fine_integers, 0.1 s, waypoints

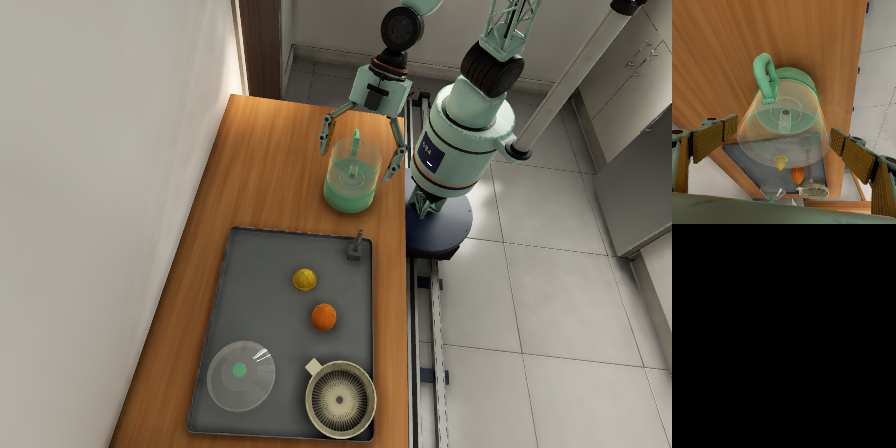R 591 139 131, 35 26 -90, -60 80 -1, 165. Base. Camera 1009 666 903, -32 -42 -85, -88 46 10
59086,13927,13147,-8657,25642,1851,16549,0,0,0

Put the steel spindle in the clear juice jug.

59138,14084,16487,-8660,25642,1852,16552,-3,-3,2
